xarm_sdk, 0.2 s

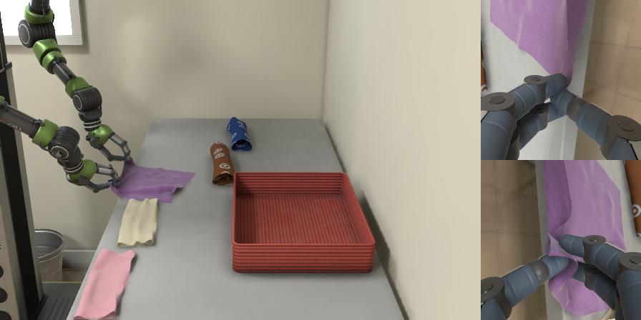R 281 -87 827, 66 52 -54, 64 -2 77, 0, tips 0 -3 140, 12 7 144, -12 7 144. L 286 115 830, 74 -10 -66, -67 1 -75, 0, tips 0 0 144, 12 -3 147, -12 0 145. Base. Camera 671 -1801 1587, 0 93 -37, 100 0 0
right.set_servo_cartesian([281.1, -86.9, 826.5, 125.2, -20.1, 114.5])
right.set_gripper_position(0)
right.move_thumb(0.0, -2.6, 140.4)
right.move_index(11.5, 7.2, 144.4)
right.move_middle(-11.5, 7.2, 144.3)
left.set_servo_cartesian([285.5, 114.6, 830.5, -131.7, -3.3, -95.0])
left.set_gripper_position(0)
left.move_thumb(0.0, -0.4, 143.8)
left.move_index(11.5, -3.3, 147.4)
left.move_middle(-11.5, 0.4, 145.5)
base.move(0.0, 0.0, 0.0)

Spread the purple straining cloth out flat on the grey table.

right.set_servo_cartesian([275.8, -89.9, 826.3, 126.0, -19.6, 113.4])
right.move_thumb(0.0, 3.4, 137.9)
right.move_index(11.5, -0.3, 141.4)
right.move_middle(-11.5, -0.3, 141.3)
left.set_servo_cartesian([285.6, 115.0, 830.5, -131.7, -3.3, -94.9])
left.move_thumb(0.0, -24.1, 127.8)
left.move_index(11.5, 20.4, 133.9)
left.move_middle(-11.5, 19.0, 134.4)
